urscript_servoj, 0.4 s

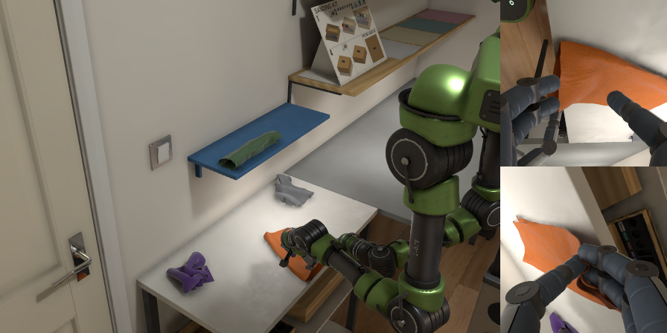R joints -59 -16 92 -84 -74 -70, 407 -49 45, 65 -11 -75, -69 32 -65, 0, tips 0 -5 146, 12 4 147, -12 4 148. L joints -14 -14 109 13 -44 -160, 448 50 80, 8 -47 -88, 100 3 8, 45, tips 0 31 145, 12 -30 146, -12 -30 146. Torso joints 715. Camera -189 1071 1093, 55 -67 -50, -76 -64 1
servoj([-1.0285, -0.2793, 1.6059, -1.4739, -1.2998, -1.2219]) # right
rq_move(255) # right
set_thumb([0.000, -0.005, 0.146]) # right
set_index([0.012, 0.004, 0.147]) # right
set_middle([-0.012, 0.004, 0.148]) # right
servoj([-0.2428, -0.2528, 1.8957, 0.2324, -0.7682, -2.7991]) # left
rq_move(165) # left
set_thumb([0.000, 0.031, 0.145]) # left
set_index([0.012, -0.030, 0.146]) # left
set_middle([-0.012, -0.030, 0.146]) # left
set_torso([0.715])

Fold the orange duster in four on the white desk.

servoj([-0.8913, -0.2746, 1.8535, -1.2738, -1.2258, -1.5593]) # right
set_thumb([0.000, 0.008, 0.140]) # right
set_index([0.012, -0.005, 0.143]) # right
set_middle([-0.012, -0.009, 0.142]) # right
servoj([-0.0967, -0.2932, 2.0040, 0.3009, -0.8170, -2.7615]) # left
rq_move(159) # left
set_thumb([0.000, 0.033, 0.145]) # left
set_index([0.012, -0.032, 0.146]) # left
set_middle([-0.012, -0.032, 0.146]) # left
